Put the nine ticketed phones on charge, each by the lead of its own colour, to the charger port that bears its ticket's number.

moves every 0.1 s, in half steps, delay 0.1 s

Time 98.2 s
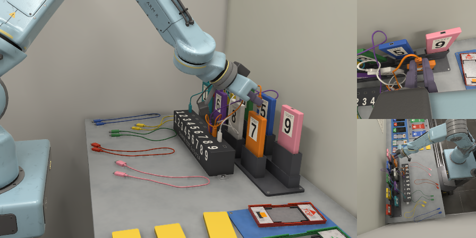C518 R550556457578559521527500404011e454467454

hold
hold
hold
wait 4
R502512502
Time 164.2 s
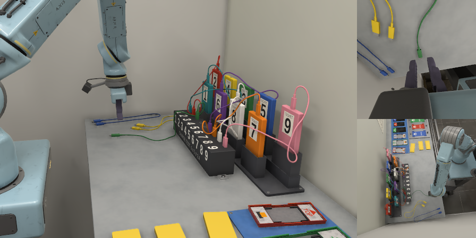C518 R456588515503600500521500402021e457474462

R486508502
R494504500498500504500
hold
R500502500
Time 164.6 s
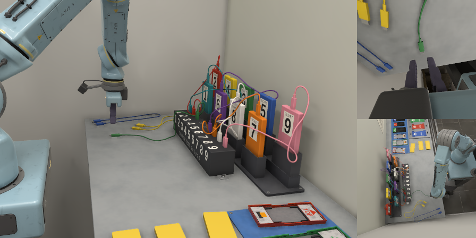C518 R452590516495600499521500402021e460477463

hold
R500500500
hold
hold
R500504500500500506500
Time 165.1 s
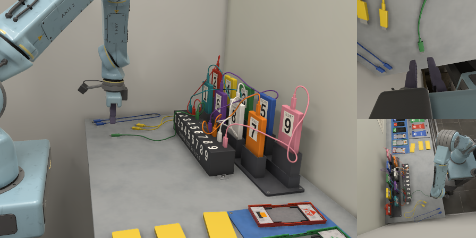C518 R452590516495600498521500402021e460478463

R502508500498500514500
R504512498494498524500
R504514498492498530500
R504516498492498534500
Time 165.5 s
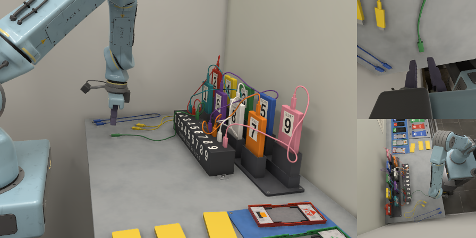C518 R452592516485599496522500402021e466482462

R504516498492498536500e568568484
R506516500492496536500e562572486
R506516500492496536500e550570490
R504516498492498532500e538564496
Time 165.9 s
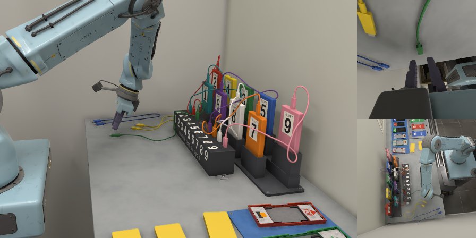C518 R453595515460591490524500403021e480496458

R502518498494498524500e528554500
R502522498496500514500
R502524500
R500516500
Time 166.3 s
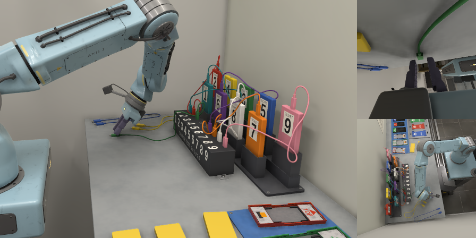C518 R454599515443581486525500403021e486508458

hold
hold
R500502500500500500479
hold
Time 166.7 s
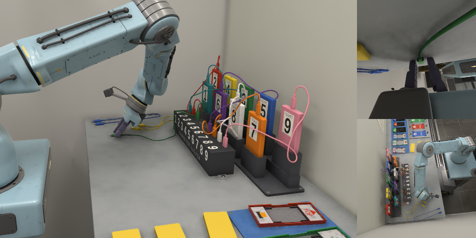C518 R454601515443581485525500403021e487509458

hold
hold
hold
hold
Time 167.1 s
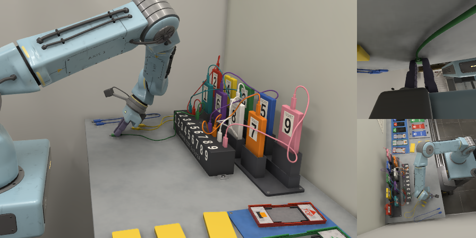C518 R454601515443581485525500403011e487509458

hold
hold
R498484502502500492500
R500464502504500486500
R506440500506498478500
